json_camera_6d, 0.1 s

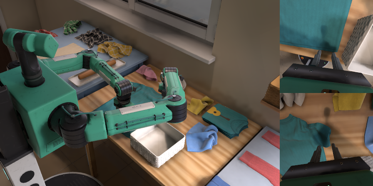R 160 61 1580, -1 78 62, 74 42 -52, 36. L -81 137 1464, 0 78 62, 74 43 -53, 36. Base. Camera 1114, 0 -78 -62
{"right": {"position": [0.160, 0.061, 1.580], "rotation": [0.674, -0.452, 0.584, 0.739, 0.423, -0.525], "gripper": 0.036}, "left": {"position": [-0.081, 0.137, 1.464], "rotation": [0.678, -0.455, 0.577, 0.735, 0.425, -0.528], "gripper": 0.036}, "base": [0.000, 0.000, 0.000]}

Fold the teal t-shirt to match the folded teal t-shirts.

{"right": {"position": [0.165, 0.069, 1.593], "rotation": [0.674, -0.454, 0.583, 0.739, 0.424, -0.524], "gripper": 0.036}, "left": {"position": [-0.075, 0.158, 1.471], "rotation": [0.678, -0.457, 0.576, 0.735, 0.424, -0.529], "gripper": 0.036}, "base": [0.000, 0.000, 0.000]}
